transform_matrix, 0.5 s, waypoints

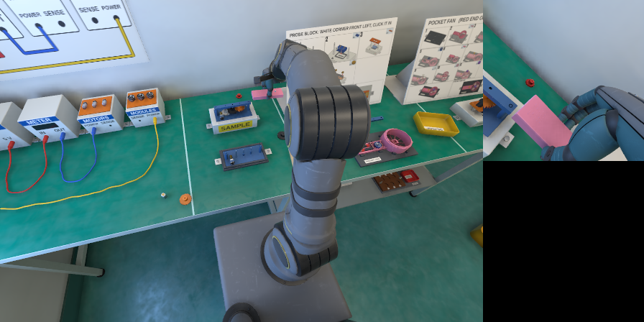R 550 -78 133, 0 0 -100, 100 -7 0, 31, tips 13 18 104, 17 61 105, 3 61 105. Base. Camera 7 143 601, 52 -13 -84, -23 -97 0
matrix: 0.071 0.997 0.002 0.550 0.997 -0.071 0.004 -0.078 0.004 0.001 -1.000 0.133; gripper: 0.031; thumb: 0.013 0.018 0.104; index: 0.017 0.061 0.105; middle: 0.003 0.061 0.105
base: 0.000 0.000 0.000

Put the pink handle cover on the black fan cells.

matrix: 0.013 1.000 -0.007 0.422 1.000 -0.013 0.006 -0.257 0.006 -0.007 -1.000 0.128; gripper: 0.017; thumb: 0.014 0.031 0.101; index: 0.017 0.052 0.103; middle: 0.003 0.055 0.103
